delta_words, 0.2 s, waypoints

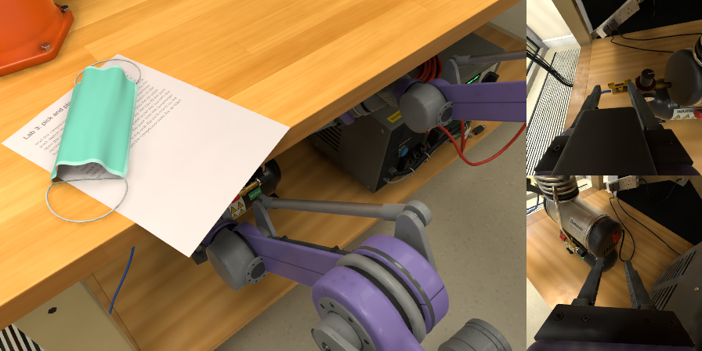R 69 781 764, -75 64 17, 21 -1 98, 38. L -246 805 551, -57 62 55, 75 11 65, 50. Camera 1023, -2 78 62, 100 3 0

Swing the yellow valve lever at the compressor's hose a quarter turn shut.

R right 33 up 9 near 30 cw 3 open 22 L left 8 up 1 away 9 tipaway 0 close 1
